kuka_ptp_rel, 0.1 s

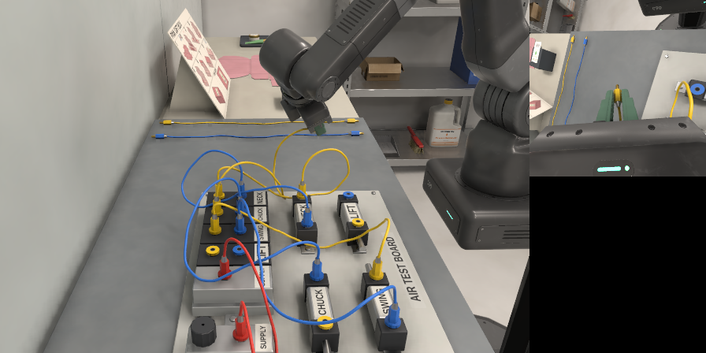R joints -20 37 97 -25 80 16, 441 -25 153, -32 -57 -76, -35 82 -46, 12. Torso joints 454. Base. Camera 571 898 524, -2 -88 -47, -100 2 0

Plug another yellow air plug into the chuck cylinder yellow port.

PTP_REL {A1 -2.92, A2 -1.04, A3 -1.47, A4 1.61, A5 0.90, A6 6.07}
GRIP(0.5)
